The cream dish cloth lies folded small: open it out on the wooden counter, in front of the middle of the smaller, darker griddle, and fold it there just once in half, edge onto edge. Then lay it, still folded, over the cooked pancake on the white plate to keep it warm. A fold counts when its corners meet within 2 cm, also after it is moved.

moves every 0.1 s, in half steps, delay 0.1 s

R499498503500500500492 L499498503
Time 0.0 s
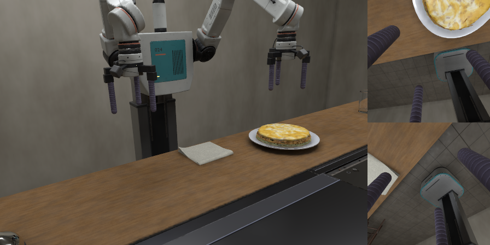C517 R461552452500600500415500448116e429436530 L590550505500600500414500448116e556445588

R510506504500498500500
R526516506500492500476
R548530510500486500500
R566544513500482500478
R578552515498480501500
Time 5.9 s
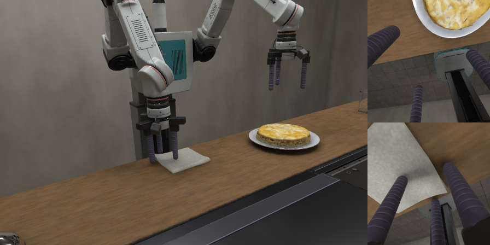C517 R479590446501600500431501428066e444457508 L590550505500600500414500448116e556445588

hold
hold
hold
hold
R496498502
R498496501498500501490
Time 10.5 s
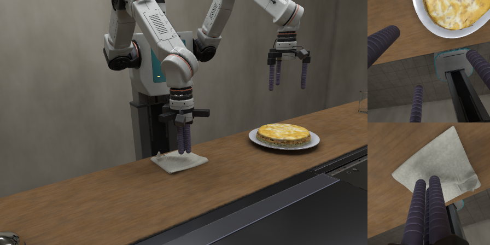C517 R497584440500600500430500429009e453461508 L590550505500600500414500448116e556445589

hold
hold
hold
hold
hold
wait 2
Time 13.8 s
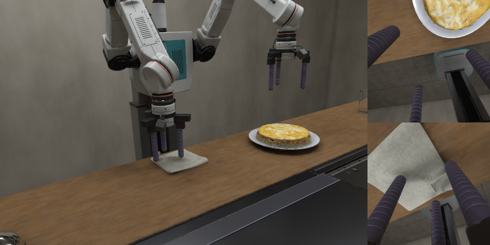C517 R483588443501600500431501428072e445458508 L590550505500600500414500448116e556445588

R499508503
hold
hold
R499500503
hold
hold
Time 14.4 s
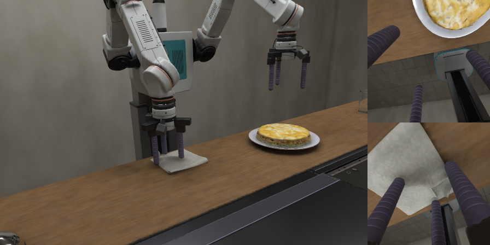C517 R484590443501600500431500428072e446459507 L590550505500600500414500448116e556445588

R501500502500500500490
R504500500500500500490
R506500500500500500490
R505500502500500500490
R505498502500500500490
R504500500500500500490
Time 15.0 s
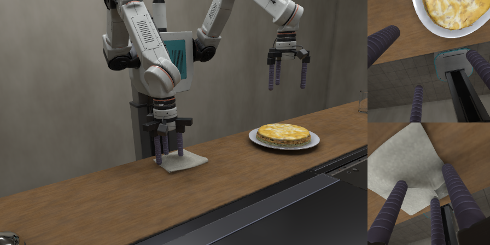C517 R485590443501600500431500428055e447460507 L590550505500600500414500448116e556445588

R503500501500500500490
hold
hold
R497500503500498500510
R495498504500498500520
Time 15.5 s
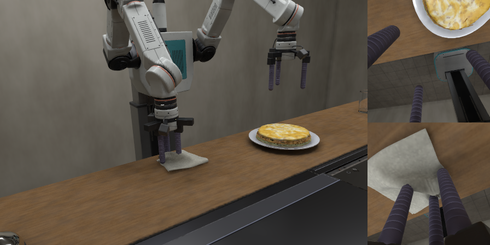C517 R485590443501600500431500428042e447460507 L590550505500600500414500448116e556445588

R493498503
R493500503500500500530
R493500503
R493500503
hold
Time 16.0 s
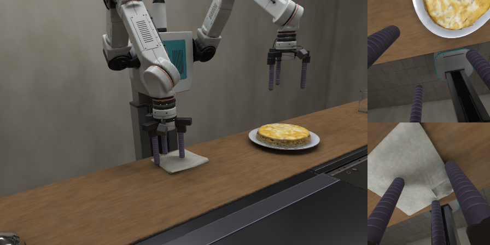C517 R484590443501600500431501427072e446460507 L590550505500600500414500448116e556445588

R497498503
R497498503
hold
R498496501
hold
hold
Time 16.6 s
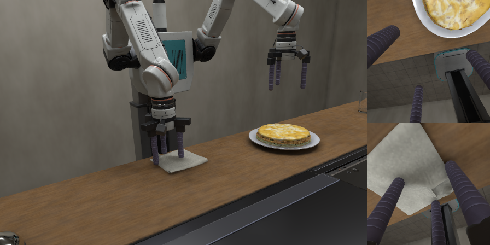C517 R483590444501600500431501427072e446459507 L590550505500600500414500448116e556445588

hold
R501498502500500504500
R501498502500500506490
R503498503
R505498502500500500490
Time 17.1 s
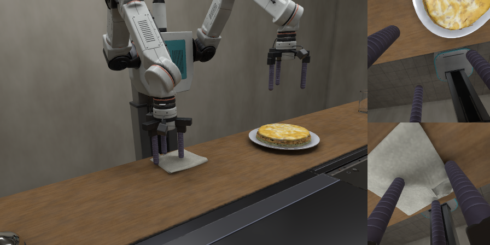C517 R483590443498600501431499427066e448460507 L590550505500600500414500448116e556445588

R504498500500500500490
R504498500500500500490
R504498500500500500490
R504498500
R503498503
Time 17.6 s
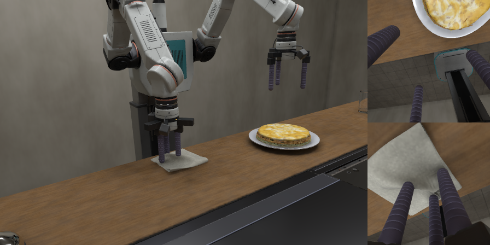C517 R485590443498600501431499428042e449460507 L590550505500600500414500448116e556445588

hold
R501498502
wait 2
R501498502500500500490
R501498502500500500490
R501498502500500500490
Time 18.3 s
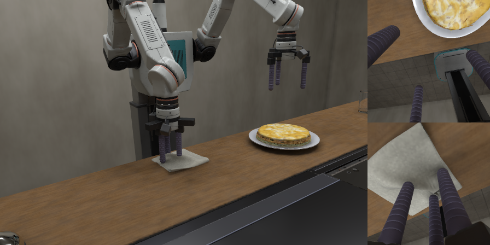C517 R485590443498600501431499428040e449461507 L590550505500600500414500448116e556445588

R503498501500500500490
R503498501500500500490
R503498501498500501490
R503498501498500501490
R501498502500500500494
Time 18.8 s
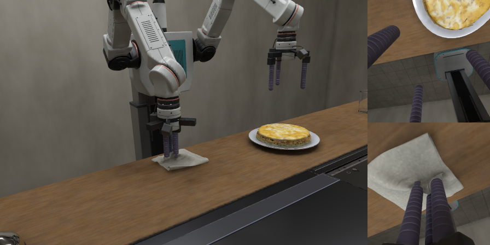C517 R486590443497600501431499427013e450461507 L590550505500600500414500448116e556445588

R501498502499500498494
R503498501499500498495
R501498502500500500495
R499498503500500500495
hold
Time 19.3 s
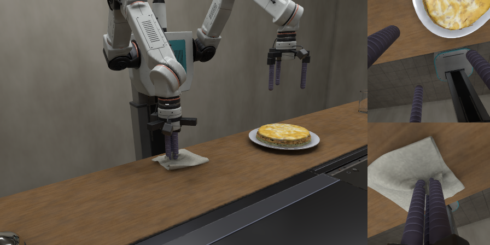C517 R487590443498600500431499427009e450461507 L590550505500600500414500448116e556445588

hold
R504486500 L488498498500498500496
R507474497499502498500 L475498493500494500489
R511472495498504496500 L460496488500492500500
R515476494500506496500 L448496485500490500488
R524478490501512497500 L440496480500488500500
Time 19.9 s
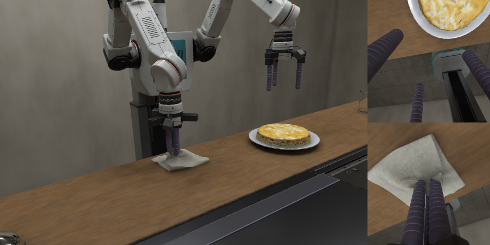C517 R488586442499600500430499429009e449459508 L585550503500600500416500445105e552445587

R532480484500520500500 L434496476500486500491
R535482481500526500500 L432496477500486500500
R533484480500528500500 L432496478498486501491
R528488480498530501500 L431496479498486501500
R526492478497534499500 L432498477500486500492
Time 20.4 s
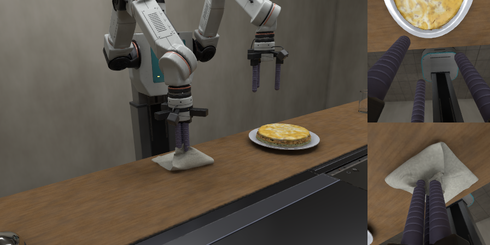C517 R497581437500600501417501444009e455463508 L567550497500600500424500435077e540444583

R522496476499536498500 L434506476500486500500e475514476
R522498474500534500500 L435512475498488501496e495516478
R521500472500534500500 L439520473499488503500e508522477
R516500472498536501500 L441526473501486502496e505526470
R514502472498536501500 L443530472500486500500e503530466
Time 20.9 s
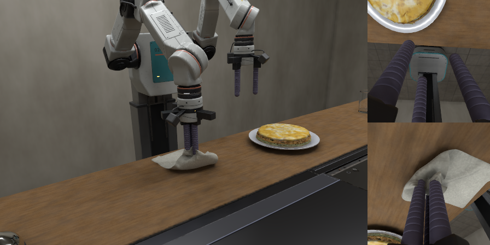C517 R503581429500600500403500474009e461470506 L548552490500600500433500425064e534446578

R513502473499534498500 L444530474498488501496e508532468
R509504475499534498500 L444532474498488501500e512536467
R506504474498534501500 L445530473500488500497e513538464
R506508472498534501500 L445530473500488500500e511542463
R503510471499536498500 L448530474498488501497e509544466
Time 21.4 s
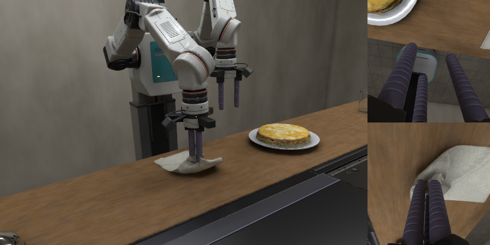C517 R506582420500600500400500508009e465480503 L532561481500600501443501418053e535454570

R498510470497534497500 L454526478498490501500e509540470
R497508473497530497500 L463520483498492501500e506534474
R499506483497522499500 L474514489498494501500e506528478
R499504492498516501500 L482508494500496500500e506524484
R501498497 L493502499
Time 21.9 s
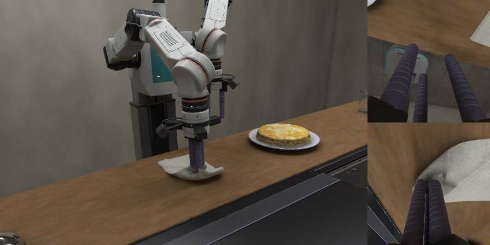C517 R506586412501600499407502537009e465490499 L520569475500600500451500413050e536462564

R501498502
L502498504498500501500
hold
hold
hold
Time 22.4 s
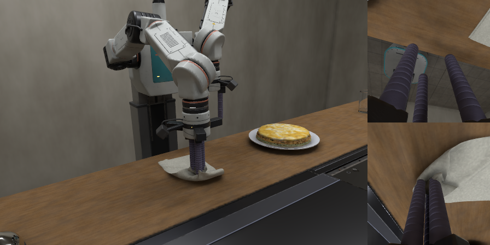C517 R506586411501600498408501540009e466491498 L520569475500600500452500412050e536463563

hold
L500496504
R500496506 L500496506
hold
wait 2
L494502490496496502497
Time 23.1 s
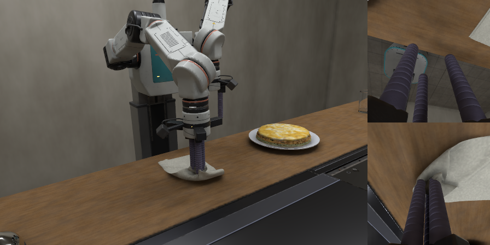C517 R506586412501600498408501540009e466491498 L520569475500600500452500412050e536463563

L486508476490490502493e503520486
L477514460484484504500e506528482
L471516447479478507495e505532481
L467518438475476508500e500534478
L467518436474476506495e499536477
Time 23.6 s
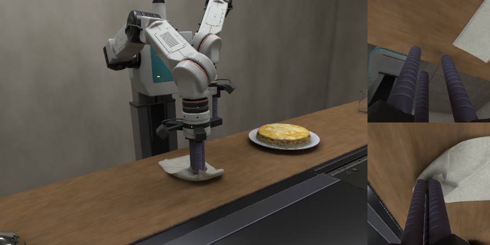C517 R506586412501600498408501540009e466491498 L515572466497599489463489408038e536467561

L466520439474476506500e501540476
L466522439475476508497e497542477
L467526442477480507500e494550474
L471528447481484506500e496556474
L477532462e497562473
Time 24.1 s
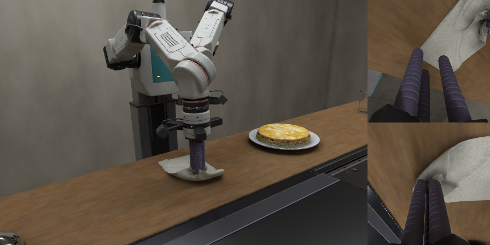C517 R506586412501600498408501540009e466491498 L505579448495594468485467407030e535477555

L485536474496498500500e501562476
L493532488e506550482
L496524500e506534489
L492514516504500500500e501522493
L484506528511500500500e500518496
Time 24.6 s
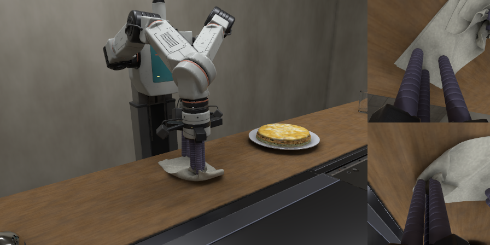C517 R506586411501600498408501540009e466490498 L501588441496593463489463408030e535489550

L477508538514500498500e502522495
L475508543516500498500e498518494
L477508542517500499500e493516494
L479508537515500500500e495520493
L487506525e500518494
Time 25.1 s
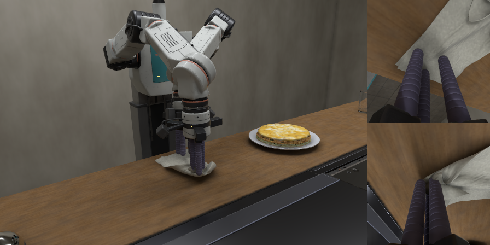C517 R506586412501600498408501540009e466491498 L496589450497597475489475404030e535490550

L493504514504500498500
hold
L498504505
hold
R499498503500500500510
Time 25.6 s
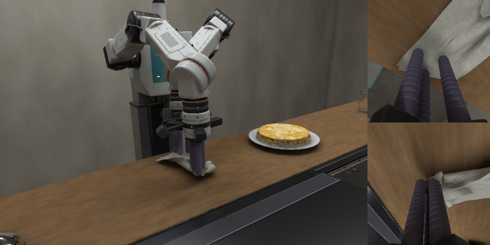C517 R506586412501600498408501540009e466491498 L494589452498598479489479403030e534491549

R499506503
R498516501500500500516
R500516496
R504510488495500498510
R504504483491500495500
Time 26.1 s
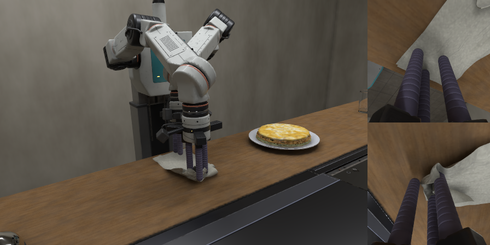C517 R506588411501600498408501540028e465494497 L494589452498598479489479403030e534491549

R504500479491500495503
R506500472489500494500
R506500467486500493503 L500504504
R506494467486500493500
R504486468485496495500
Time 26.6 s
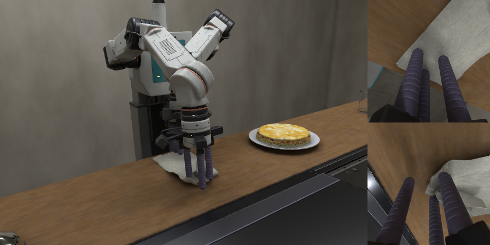C517 R508590403506599489409510539044e465496496 L494589452498598479489479403030e534491549

R497474473486486497500
R490464482487476499500
R480462498493470503500
R473464509500468506500
R469468515504466509500
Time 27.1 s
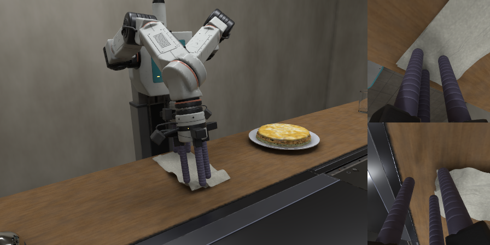C517 R506583396510597480404514522044e462491496 L494589453498598479489479403030e534491549

R468470516502466510500
R468468518502466510500
R467468520504466509500
R465472521506466508500
R465478525506466508500
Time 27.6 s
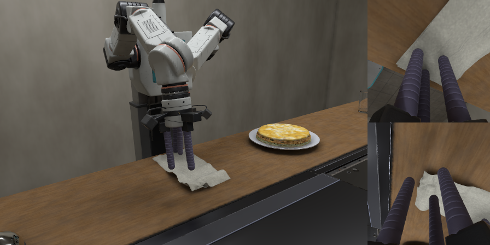C517 R497575400507599485401506490044e456482497 L494589453498598479489479403030e534491549

R463484531508466510500
R460488534510468509496
R462490533512470508500
R466490532512472508500
R474492526509478505500
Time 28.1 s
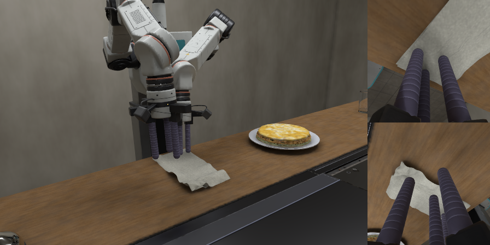C517 R486571407503600495409501459040e450474498 L494589453498598479489479403030e534491549

R482494518506486504500
R491496510
R498498505501498502500
hold
hold
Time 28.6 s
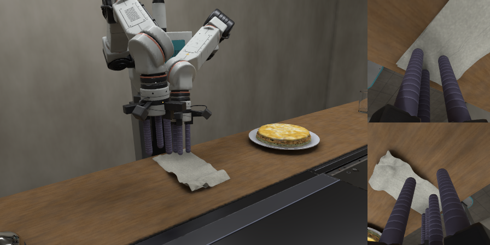C517 R482570411500600500414500448040e447473498 L494589453498598479489479403030e534491549

R501502517503506497497 L501496508
R501508534508512494490 L504488514
R500512552512520493500 L506484515496502502500
R499514565516526491494 L508484514493504503495
R500516572518528490500 L509488516488506503500
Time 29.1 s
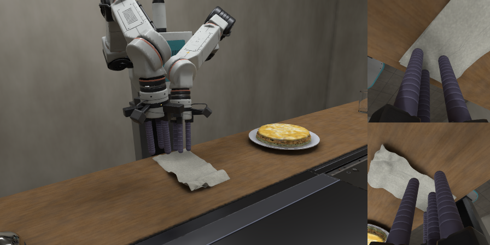C517 R482572417504600506410506456030e445470499 L495588454498598479488478403030e536487551

R501518571520528490495 L508492518484508502490
R501518565522528491500 L508492520479510502500
R501518560522528491497 L511490521477510503497e533466523
R503518553523526493500 L512492523478512505500e532470524
R506516545524526494500 L511496521478512505500e519472520
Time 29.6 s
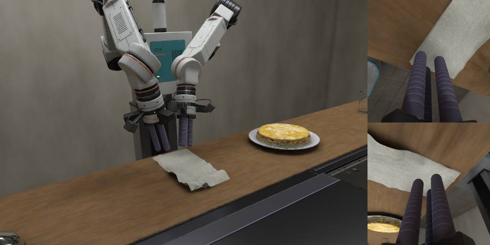C517 R483578435517596521403520485016e439465500 L497586459493593463482462409017e544476557

R507516543524526496500 L508500518480512504500e509476516
R504514540524526496496 L504502516483510505497
R503514533520524496500 L503504512484508504500
R503512527516520496500 L501504508488508503500
R504514520510512498500 L500504506493504503500
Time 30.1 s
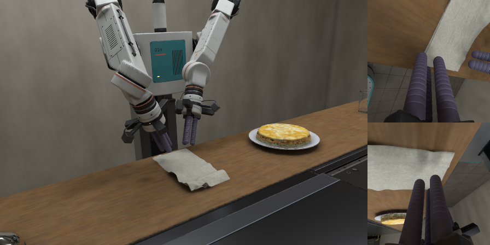C517 R484583446528589536404525514012e434468497 L499586462484584448475446420014e543467562

R504518514506504500500 L502508506
R503522507502500499500 L502510506498502501500
R502520504 L502508504
R502510504 L501504502
hold
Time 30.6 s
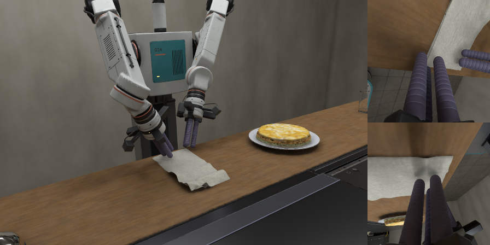C517 R485588449531587539405525520012e434471495 L499588463481582446474443423014e538465562

hold
hold
hold
L497498497
L495496493
L498496494
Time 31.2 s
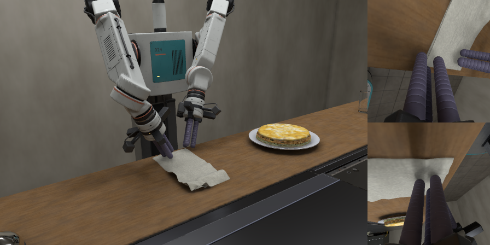C517 R485589449531587539405525520012e434471495 L499588463481582446473443423014e539466562

hold
hold
hold
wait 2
L500498504
L498498505
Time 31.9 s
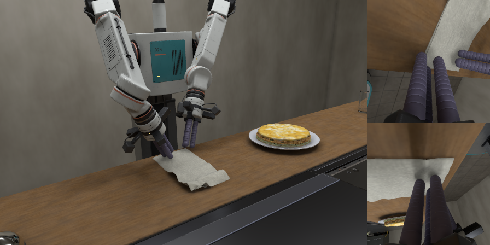C517 R485589449531587539405525520012e434471495 L499588462481582446474443423014e540467561

hold
hold
hold
L497498497
L492498492
L490498491
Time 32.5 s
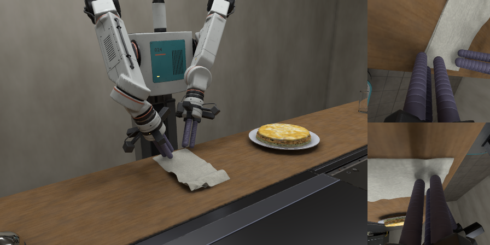C517 R485589449531587539405525520012e434471495 L498588461481582446473443423014e539467561

L490498491
L490498491
L489498489
L490498491
L491498493
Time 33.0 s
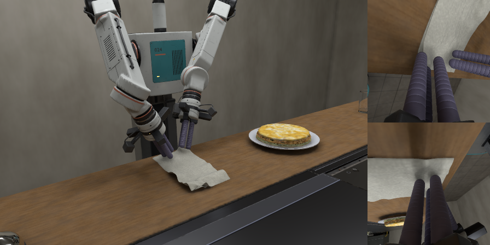C517 R485589449531587539405525520012e434471495 L495588458481582446474443422014e540470559

L494498496
hold
hold
hold
R496500500 L502500506
R490500498 L504502509
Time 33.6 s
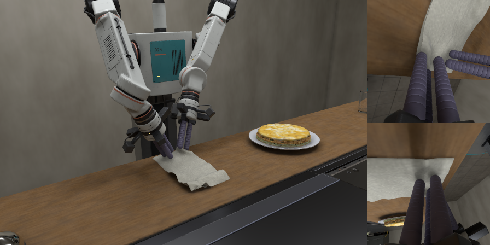C517 R485589449531587539405525520012e434471495 L494588457481582446474443423014e540471558

R487500495 L508502514e509504501
R484500494 L511502517e512502502
R484500492 L511502517
R486500493 L511502515
R490500498 L506502510
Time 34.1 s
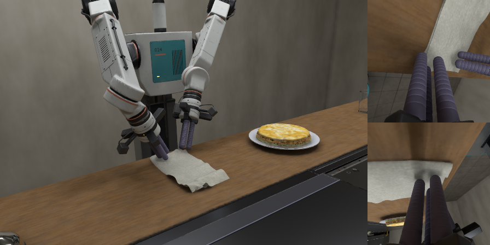C517 R481589446532587539405525520012e432472494 L496588460481582445474442423014e539469560

hold
L502502506
hold
R498500501
R495500498
R489500494e507510495 L502504504
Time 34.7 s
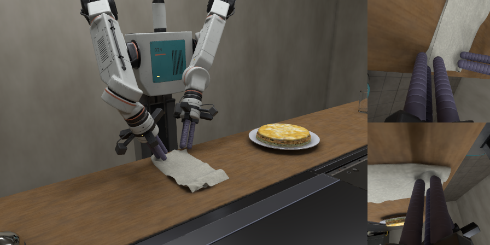C517 R480589446532586539405525520012e431473494 L497588460481582445474442423014e539468560

R485498491
R484498487
R479500485
R473500483
R472498479
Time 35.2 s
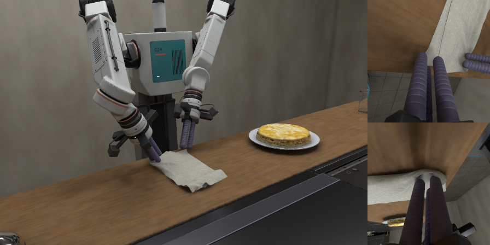C517 R475589442532587539405525520012e430474493 L497588460481582445474442423014e539468560

R472500479
R473500481
R477500486
R488498492
hold
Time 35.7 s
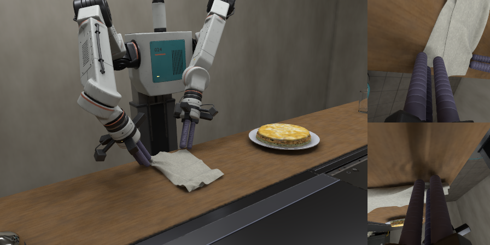C517 R468589437532586539405525520012e427478491 L497588460481582446474442423014e539468560

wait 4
R501498502
hold
hold
R506480510
R515466520
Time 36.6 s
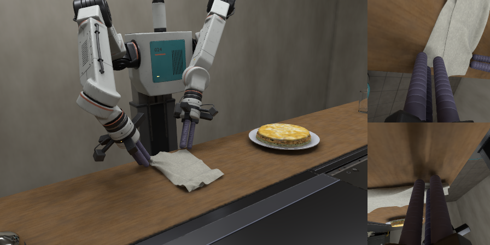C517 R468589436531587539405525520012e427478491 L497588460481582446474442423014e539468560

R529468533
R543480547
R555488555
R559494558
R551500555
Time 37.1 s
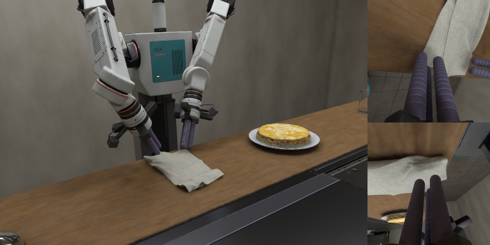C517 R477583446531587539405525520012e430469496 L497588460481582446474442423014e539468560

R540506544
R528514530
R517520521
R507520512
R498518501
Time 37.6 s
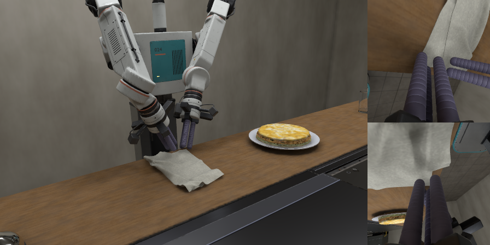C517 R488586456531587539405525520012e435466499 L497588460481582446474442423014e539468560

R480510484496500502500
R462502472495500504500
R453502465493500505500
R451502462493500505500
R451502460494500507500e499514492
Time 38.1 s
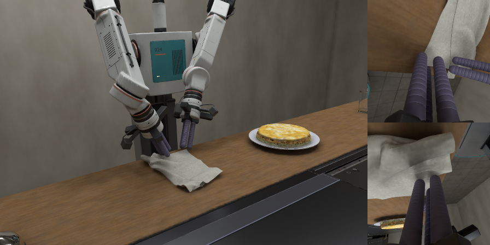C517 R481589451529588536405524519012e433468497 L497588460481582445474442423014e539468560

R449502461492500508500e500512494
R449502461492500506500e494514492
R449502461493500505500
R449502461493500505500
R449502461492500508500
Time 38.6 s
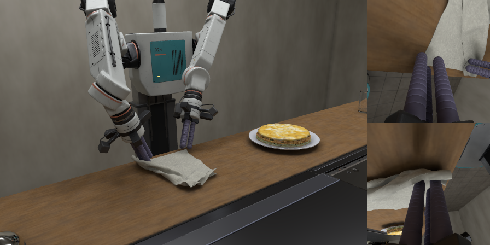C517 R467589440525592531404520518012e430470496 L497588460481582445474442423014e539469560

R449502461492500508500
R449502461492500506500
R449502461492500506500
R451500462493500505500
R455496465493498505500
